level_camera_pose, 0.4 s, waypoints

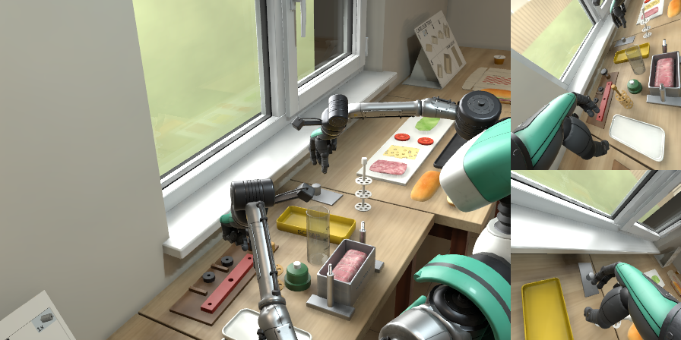R 141 720 1415, 1 100 -2, -22 3 97, 44, tips 15 18 124, 24 76 125, 6 76 125, -10 40 66, -21 39 59. L -45 661 922, 0 100 -1, 25 -1 -97, 55, tips 15 -12 124, 24 -82 126, 7 -81 125, -10 -40 66, -21 -39 59. Base. Camera 897, -3 46 89, 100 6 0
R535680604501600498478503597044t500500500i500500500m500500500r500500500l500500500 L489665481500600499525499403055t500500500i500500500m500500500r500500500l500500500 B500500500

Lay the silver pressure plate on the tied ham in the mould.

R535696635500600499446501584044
